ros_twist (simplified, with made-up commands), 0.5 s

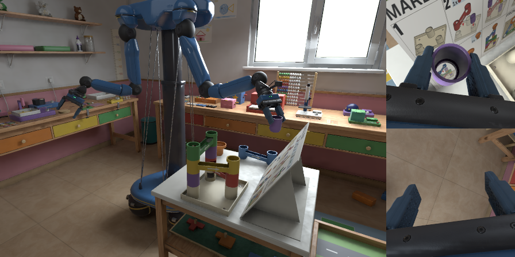R 453 -430 204, 53 -31 -79, 42 -72 56, 94. L 298 784 268, 49 49 -72, 69 -73 -3, 49. Base. Camera 1299 874 543, -85 -42 -32, -45 89 0

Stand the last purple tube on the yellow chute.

right_twist: {linear: {x: 0.000, y: 0.000, z: 0.000}, angular: {x: 0.00, y: 0.00, z: 0.00}}
right_gripper: {position: 0.094}
left_twist: {linear: {x: 0.259, y: -0.113, z: 0.008}, angular: {x: 0.02, y: -0.08, z: -0.18}}
left_gripper: {position: 0.039}
cmd_vel: {linear: {x: 0.000, y: 0.000}, angular: {z: 0.000}}
